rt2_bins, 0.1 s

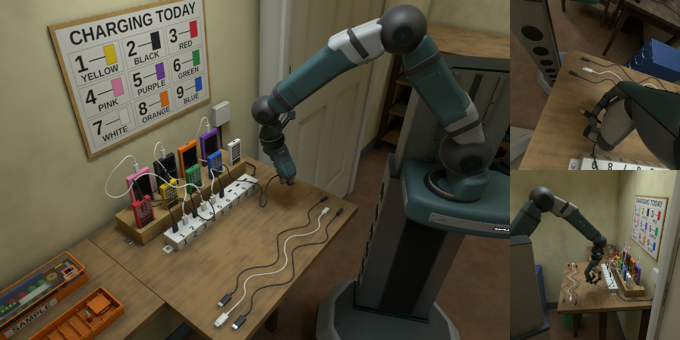R 24 -448 79, -47 -19 -86, 62 62 -48, 0, tips 19 34 106, 19 54 108, 6 45 63. Base. Camera 913 -327 749, -79 -18 -59, -22 97 0

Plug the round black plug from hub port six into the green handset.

0 132 117 134 109 127 119 255 128 129 128 128 127 128 128 128 128 128 128 128
